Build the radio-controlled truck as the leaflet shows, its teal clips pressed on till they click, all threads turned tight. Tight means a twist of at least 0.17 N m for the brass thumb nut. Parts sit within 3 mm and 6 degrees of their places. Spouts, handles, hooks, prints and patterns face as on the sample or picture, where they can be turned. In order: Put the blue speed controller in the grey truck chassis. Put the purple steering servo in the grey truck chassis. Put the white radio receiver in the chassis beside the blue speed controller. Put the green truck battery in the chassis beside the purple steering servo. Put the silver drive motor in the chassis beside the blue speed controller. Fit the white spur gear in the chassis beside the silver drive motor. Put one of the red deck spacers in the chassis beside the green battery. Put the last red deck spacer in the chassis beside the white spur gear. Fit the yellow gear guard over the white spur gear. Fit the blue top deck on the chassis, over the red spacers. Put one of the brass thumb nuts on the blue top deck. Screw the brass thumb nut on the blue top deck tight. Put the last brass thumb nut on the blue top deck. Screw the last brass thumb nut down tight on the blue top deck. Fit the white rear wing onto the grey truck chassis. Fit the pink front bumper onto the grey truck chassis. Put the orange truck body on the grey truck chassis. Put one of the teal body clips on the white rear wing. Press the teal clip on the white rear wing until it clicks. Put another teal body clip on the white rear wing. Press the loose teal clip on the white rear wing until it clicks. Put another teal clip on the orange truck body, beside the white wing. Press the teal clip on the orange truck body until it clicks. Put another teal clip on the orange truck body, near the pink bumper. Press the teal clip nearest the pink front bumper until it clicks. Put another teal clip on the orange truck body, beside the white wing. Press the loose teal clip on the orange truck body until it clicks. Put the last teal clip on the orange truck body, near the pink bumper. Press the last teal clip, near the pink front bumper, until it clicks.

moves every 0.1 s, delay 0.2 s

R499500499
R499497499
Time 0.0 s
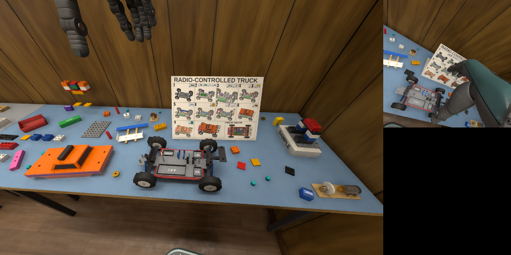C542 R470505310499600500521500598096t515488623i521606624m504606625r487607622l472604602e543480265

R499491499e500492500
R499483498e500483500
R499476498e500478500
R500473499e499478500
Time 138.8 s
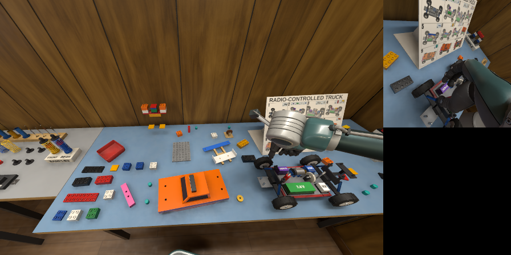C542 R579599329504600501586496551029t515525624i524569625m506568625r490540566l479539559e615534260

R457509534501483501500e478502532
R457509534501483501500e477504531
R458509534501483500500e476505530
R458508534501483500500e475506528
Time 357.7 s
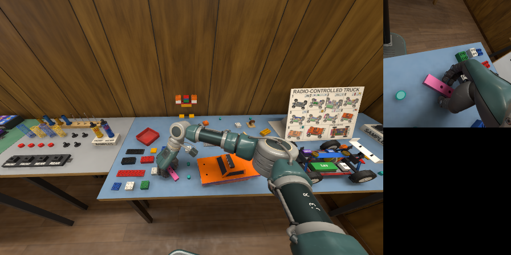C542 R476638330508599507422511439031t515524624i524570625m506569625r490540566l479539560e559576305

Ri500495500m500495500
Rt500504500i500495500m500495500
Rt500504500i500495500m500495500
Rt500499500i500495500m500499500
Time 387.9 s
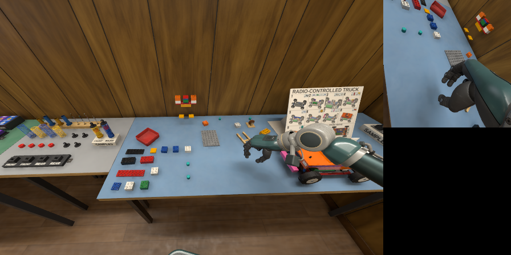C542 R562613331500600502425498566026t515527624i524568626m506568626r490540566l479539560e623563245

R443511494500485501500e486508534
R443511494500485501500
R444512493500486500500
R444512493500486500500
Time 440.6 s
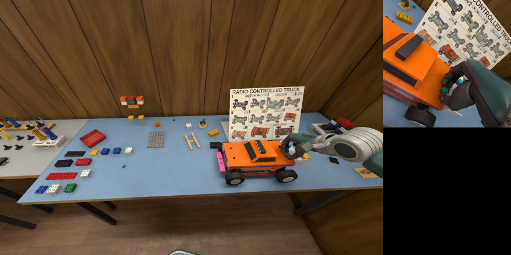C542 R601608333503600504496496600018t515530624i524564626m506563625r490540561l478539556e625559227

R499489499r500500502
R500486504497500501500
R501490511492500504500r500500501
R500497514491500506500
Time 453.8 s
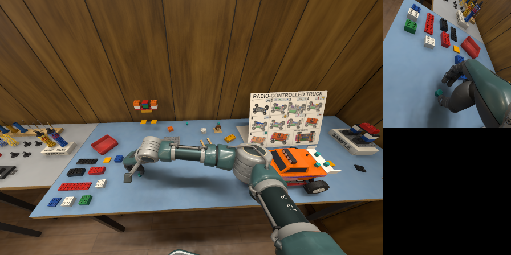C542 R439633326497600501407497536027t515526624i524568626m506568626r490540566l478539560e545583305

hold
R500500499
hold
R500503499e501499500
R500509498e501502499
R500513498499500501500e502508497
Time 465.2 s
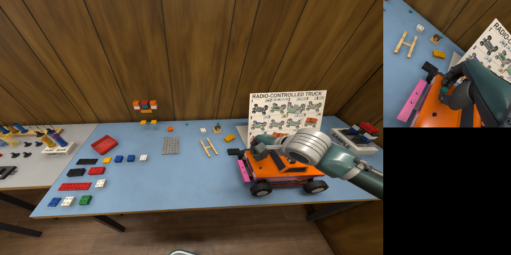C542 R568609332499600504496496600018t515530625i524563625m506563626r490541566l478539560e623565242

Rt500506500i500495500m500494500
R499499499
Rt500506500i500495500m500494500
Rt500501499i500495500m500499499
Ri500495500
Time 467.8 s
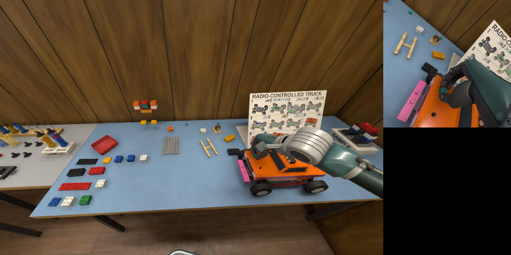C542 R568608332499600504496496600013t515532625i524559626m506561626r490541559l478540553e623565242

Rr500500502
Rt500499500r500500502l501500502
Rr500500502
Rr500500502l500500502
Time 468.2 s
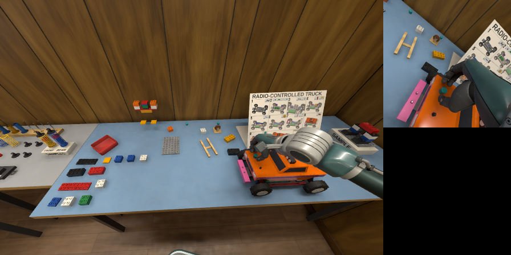C542 R568608332499600504496496600027t515526624i524567625m507568625r490541561l479539556e623565242

Rr500500502l500500502
R499498499r500500502
R499493499r500500502l500500502
R499486500
R497481503499498500500r500499501e501492503
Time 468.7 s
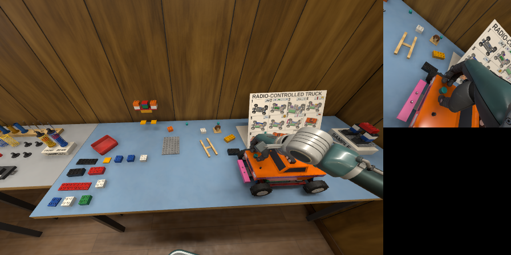C542 R568608332499600504496496600027t515526624i524567625m507568625r490541564l479539559e623565242

R494479506499495500500
R490481513499490499500
R487485517498486499500
R488491516498487499500
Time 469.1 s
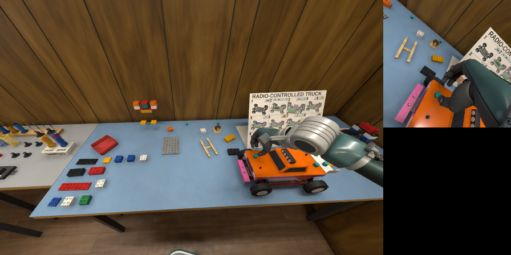C542 R567600334499600503491497600027t515526624i524567625m507568625r490540566l478539560e623562244

R490495511498490499500
R493497505499495500500
hold
hold
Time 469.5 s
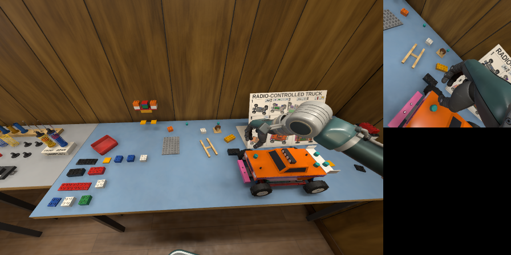C542 R562597340500600500475500597027t515526624i524567625m507568625r490540566l478539560e621562252

hold
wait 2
R500501500
hold
hold
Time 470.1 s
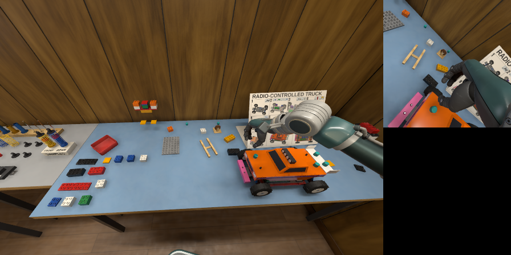C542 R562597340499600500475500597027t515526624i524567625m507568625r490540566l478539560e621562253

hold
B501500499
B506505493
B517515480
B529526466
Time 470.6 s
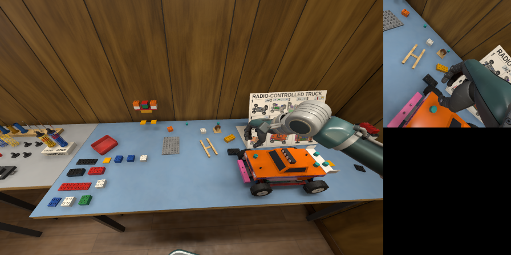C542 R563597340499600500475500597027t515526624i524567625m507568625r490540566l478539560e621562253

R496500502 B539534455
B544538450
B545538449
B541534453
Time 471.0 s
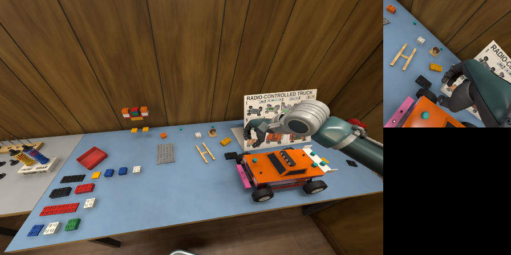C542 R562597341500600500475500597027t515526624i524567625m507568625r490540566l478539560e621562254

B533528462
B522519474
B509508488
hold
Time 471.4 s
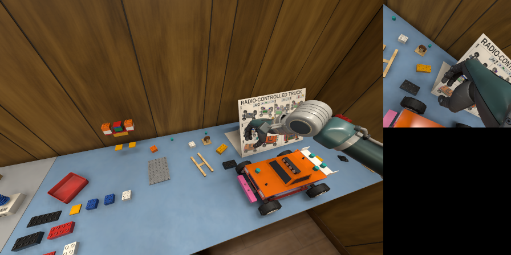C542 R563597340500600500475500597027t515526624i524567625m507568625r490540566l478539560e622562251

hold
hold
hold
hold
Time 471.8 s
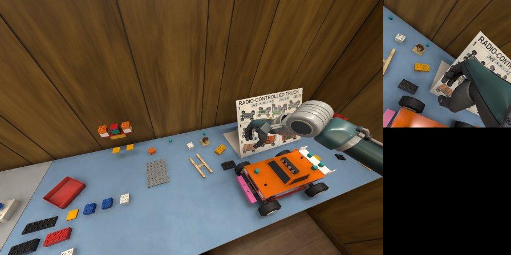C542 R563597340499600500475500597027t515526624i524567625m507568625r490540566l478539560e620562253

hold
hold
hold
hold
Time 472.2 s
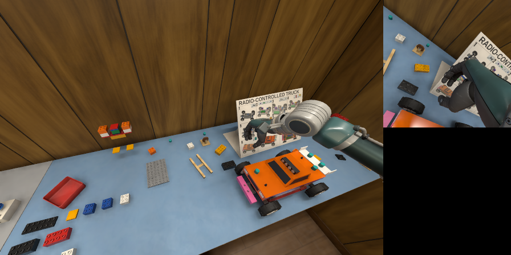C542 R562597340500600500475500597027t515526624i524567625m507568625r490540566l478539560e621562253

hold
R491502503500498500500
R482506507500497500500
R471510512500495500500
R463513515501493500500
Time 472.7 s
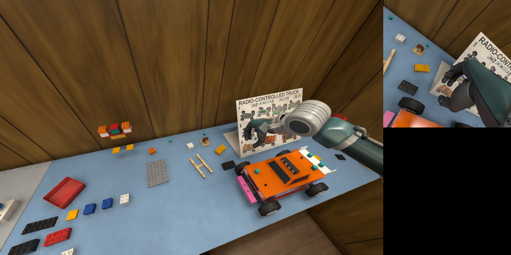C542 R562597341499600500474500597027t515526624i524567625m507568625r490540566l478539560e620562254

R457515518501491500500
R453517519501490500500
R451518519501490500500e475511536
R450518519501490500500e473509535
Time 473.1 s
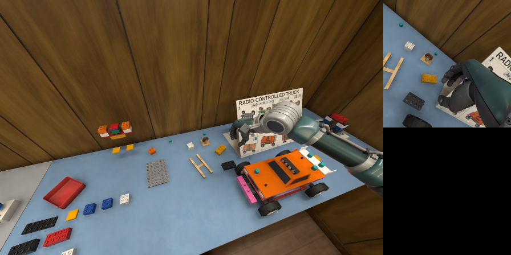C542 R548602347499600500465500594027t515526624i524567625m507568625r490540566l478539560e614566266

R451517520501490500500e472508533
R451517520501490501500
R451517520501491501500
R451518519501491500500
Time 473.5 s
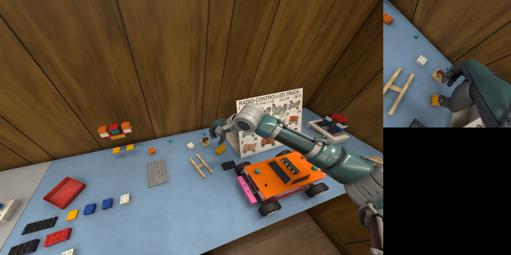C542 R528610355499600500451499587027t515526624i524567625m507568625r490540566l478539560e603570280

R451518519501490500500
R451518519501490501500
R451518519501490501500
R451518519501491500500
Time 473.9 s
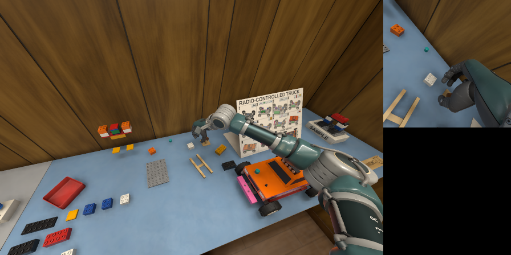C542 R508618364499600501440499580027t515526624i524567625m507568625r490540566l478539560e588575293

R451518519501491500500e452505519
R452517519501490501500
R456515518501491501500
R461514515501493501500
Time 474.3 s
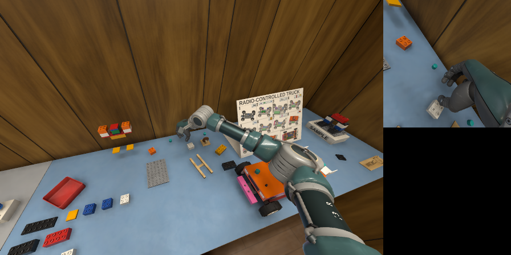C542 R487626372498600501429498570027t515526624i524567625m507568625r490540566l478539560e569578301

R470510511501494500500e463497506
R479507507501496500500e473493505
R490503503501498500500e486495503
R497501500
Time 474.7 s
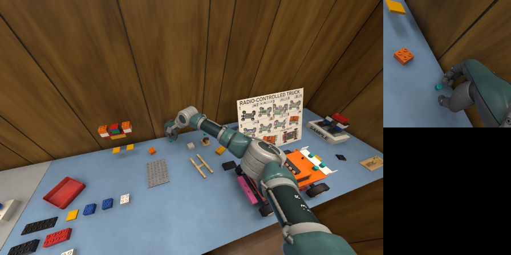C542 R472632378497600501421497562027t515526624i524567625m507568625r490540566l478539560e550579305

hold
hold
hold
hold
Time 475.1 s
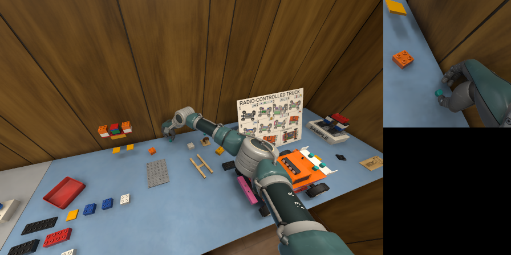C542 R469633379498600502420497560027t515526624i524567625m507568625r490540566l478539560e547578306

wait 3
R500505497
R501511497
R501514497
R500512498
R499507498
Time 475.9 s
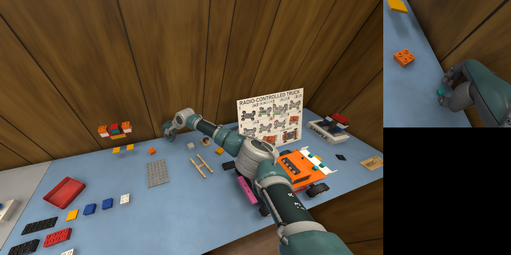C542 R469635379497600502420497560027t515526624i524567625m507568625r490540566l478539560e547579305

hold
hold
Rt500503500i499498500m500497500
Rt500505500i499495500m500495500
Rt500505500m500495500
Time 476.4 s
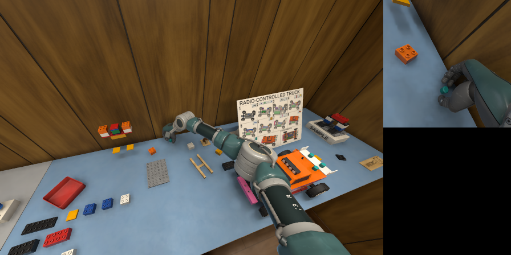C542 R469638379497600502420497560027t515526624i524567625m507568625r490540566l478539560e547581305

Rt500505500i500495500m500495500
Rt500504500i500495500m500495500
Rt500504500i500495500m500495500
Rt500505500i500495500m500495500
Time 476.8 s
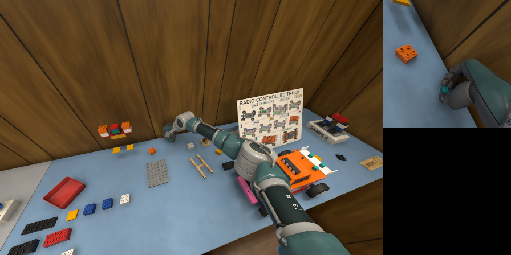C542 R469638379497600502420497560015t515532624i523561625m507562625r490540566l478539560e547581305

Rt499500500i500495500m500500499
Ri500495500m500500499
Rt500505499i500499500m500497499
Rt501511497i499498499m499494499r500500499l501500498
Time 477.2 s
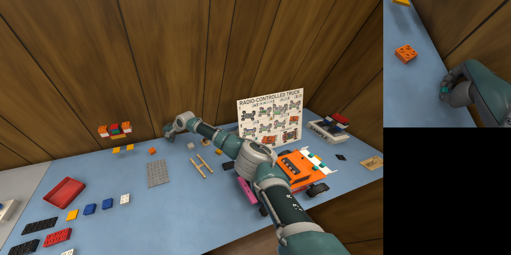C542 R469638379497600502420497560011t515532625i524556626m507559626r490540566l478539560e547581305

Rt502513496i499498498r500500497
R500499499t501511497i499496498m500494498l501500497
R500492499r500500497
R500485499m500493497r500500497l500500497
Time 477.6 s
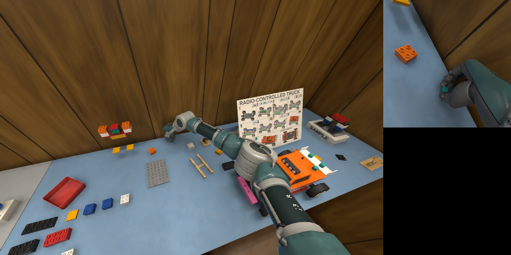C542 R469638379497600502420497560008t516535624i523557626m506559626r490540564l479539558e547581305

R499481499r500500497
R499483499r500500497l500500498
R500489499t500511497r500500497l500501498
Rl501501498
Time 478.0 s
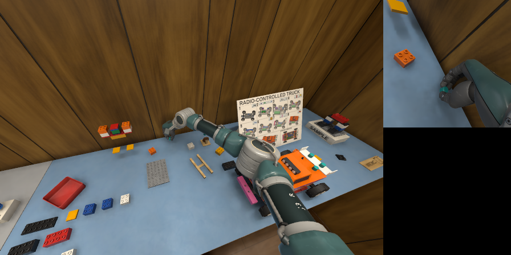C542 R469632379497600502420497560008t516534625i524556625m506558626r490540560l479539555e548579306

Rr500501498l500501498
Rm500493497l500501498
R500499498t500512496i499495498
R508497496m499492496r499501499
R518494493l500501499
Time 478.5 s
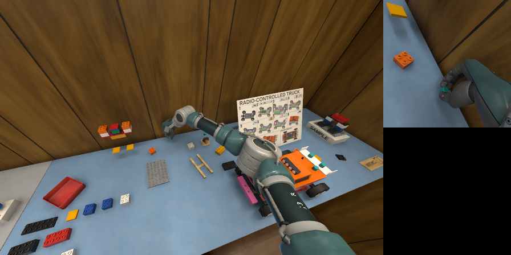C542 R470631379497600502420497560008t516535625i524556625m506558626r491540557l479541552e548578306

R530491489r499501499e535495495
R538488486500501500500r500502499
R545486484t500513496
R548485482501501500500
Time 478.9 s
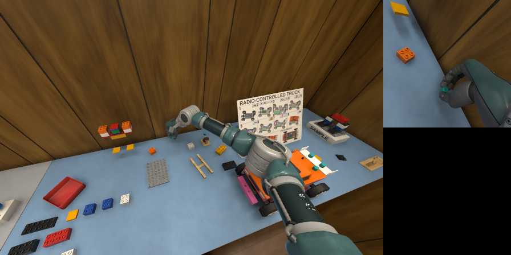C542 R476629376497600502420497560007t516535625i524556625m506558625r490541556l478542551e557577305

R550485481
R551485481500501499500e546491479
R550485482e543490477
R550485482500501499500e540491475
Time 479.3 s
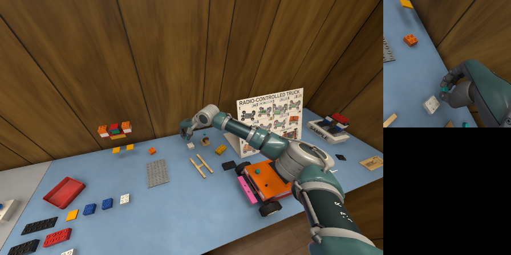C542 R496623370497600504421496562007t516535625i524556625m506558625r490543556l478542551e578575298

R550485482500501500500e538494472
R550484482500501500500e536493470
R550485482500501499500e533491470
R550484483500501499500
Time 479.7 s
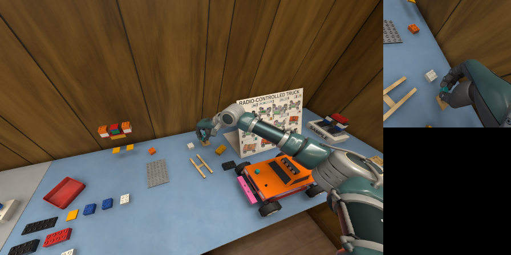C542 R517617363498600504422496563007t516535625i524556625m506558625r490543556l478542551e595571288

R549485483500502499500
R549485482
R550485482
R550484482500501500500
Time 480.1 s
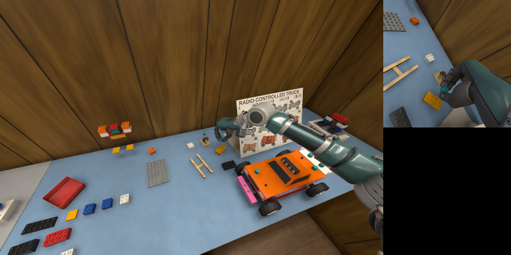C542 R539610356498600505424496564007t516535625i524556625m506558625r490543556l478542551e608568274

R550485482
R549485482500501499500e516490467
R550484483500501499500t499512496m500491496e514490467
R550484483500502499500e511492470
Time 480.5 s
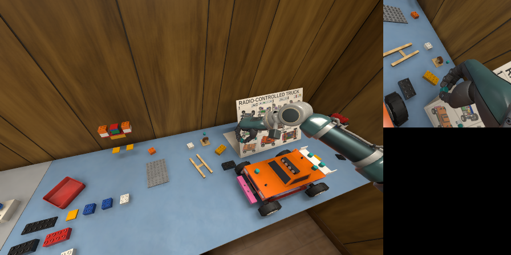C542 R560604349498600505425495566007t516535625i524556625m506558625r490543556l478542551e617565260

R550485483e509494472
R550485483500501500500e508492472
R550485483500501500500
R550486482501501499500
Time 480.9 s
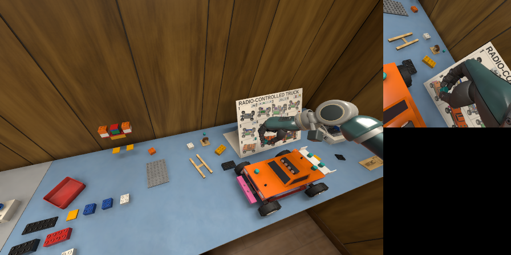C542 R582598342499600506426496567007t516535625i524556625m506558625r490543556l478542551e622562247

R550493482500501499500
R549502483500502499500
R539516486
R527526490
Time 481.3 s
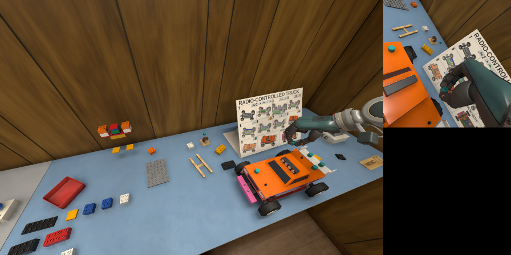C542 R603592335499600507427495568007t516534625i524556625m506558625r490543556l478542551e625559237

R513528494
R504521498
R499511499
hold
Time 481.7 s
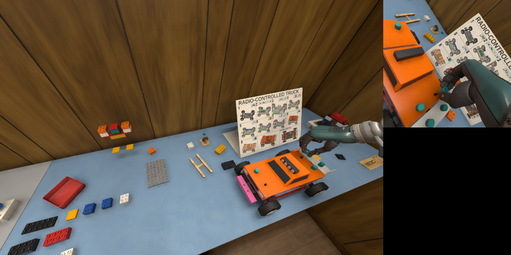C542 R616601331500600507428495569007t516534625i524556625m506558625r490543556l478542551e625561233

hold
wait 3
R498499500
hold
hold
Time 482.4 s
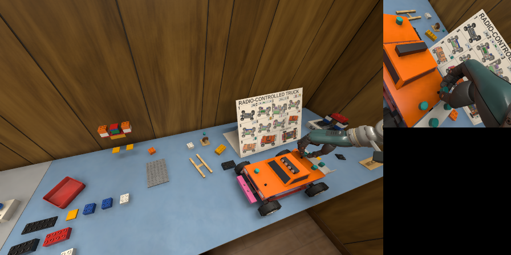C542 R616604330500600506428496569007t516534625i524556625m506558625r490543556l478542551e625561232

hold
R499501499
R499502499
R499504498
R499505499
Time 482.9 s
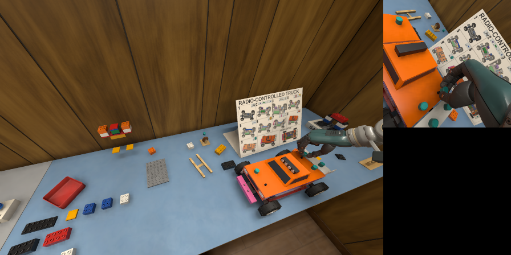C542 R616605331500600506428496569007t516534625i524556625m506558625r490543556l478542551e625561232

R499507499
R499507499
R498505499t498512496i499496499
hold
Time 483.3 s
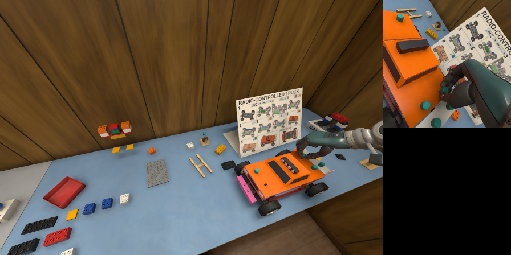C542 R616608330500600506428496569007t516534625i524556625m506558625r490543556l478542551e625562232

hold
hold
Rt499506498i500498499m500496498
Rt501500500i500501500m500499500
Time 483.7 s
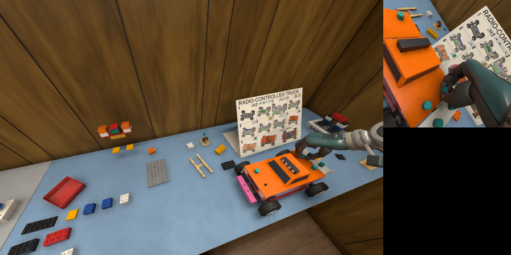C542 R616609330500600506428496569008t515534625i523555625m506558625r490543556l478542551e625562232

Rt500499500m500501500
Rt500499500i500502500m500502500
R499499499t500498500i500502500m500502500
Rt500498500i500503500m500503500
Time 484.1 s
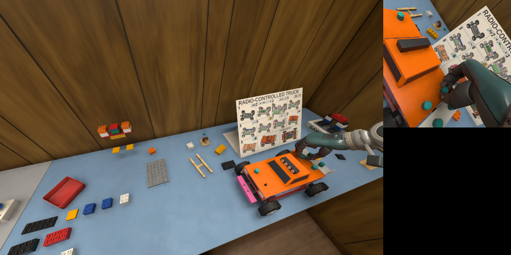C542 R616609330500600506428496569011t515532625i524557625m506559626r490543556l478542551e625562232

Rt500497500i500504500m500504500
Rt500498500i500505500m500503500r500499502l500499501
Rt500500499r500498506l501498505
Rr500499505l500498504
